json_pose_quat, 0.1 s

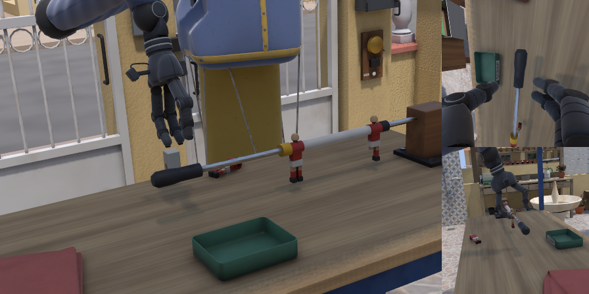R 981 -292 1000, 35 13 -93, -87 -33 -37, 67, tips 0 -45 177, 15 44 178, -15 44 178. Camera 2247 -328 1378, -95 9 -31, 12 99 -7
{"arm": {"position": [0.981, -0.292, 1.000], "rotation": [0.158, -0.807, 0.559, -0.107], "gripper": 0.067, "thumb": [0.000, -0.045, 0.177], "index": [0.015, 0.044, 0.178], "middle": [-0.015, 0.044, 0.178]}}

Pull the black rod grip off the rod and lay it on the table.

{"arm": {"position": [0.986, -0.290, 0.972], "rotation": [0.155, -0.808, 0.559, -0.104], "gripper": 0.059, "thumb": [0.000, -0.040, 0.177], "index": [0.015, 0.039, 0.178], "middle": [-0.015, 0.039, 0.178]}}
